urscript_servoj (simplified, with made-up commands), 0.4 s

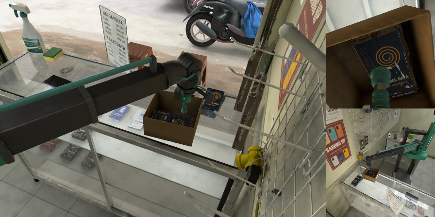R joints 53 91 183 199 0 -91 -125, 568 -688 1009, 0 0 -100, -95 31 0, 40. Torso joints 691. Camera -67 -646 1607, 73 4 -68, 7 -100 2
servoj([0.9255, 1.5845, 0.183, 0.199, 0.0001, -1.5856, -2.1848])
rq_move(0)
set_torso([0.691])

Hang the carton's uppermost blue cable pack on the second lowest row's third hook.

servoj([0.9256, 1.5699, 0.183, 0.198, 0.0000, -1.5695, -2.1845])
